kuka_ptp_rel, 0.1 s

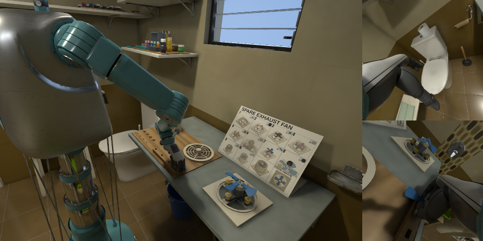R joints 50 30 -102 76 47 -89 167, 347 -298 26, 0 0 -100, -22 -98 0, 6, tips 18 31 107, 18 60 109, 7 43 74. L joints 16 78 -56 111 16 -48 90, 366 446 157, 0 0 -100, -91 -42 0, 96, tips 15 12 123, 21 -106 124, 4 -106 125. Torso joints 507. Base. Camera -194 -767 627, 69 59 -42, 66 -75 4

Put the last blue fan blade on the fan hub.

R: GRIP(3.0)
R: SET_thumb({thumb_x -0.1, thumb_y 3.9, thumb_z -0.7})
R: SET_index({index_x -0.1, index_y -2.5, index_z -0.6})
R: SET_middle({middle_x 0.0, middle_y 0.0, middle_z -1.1})
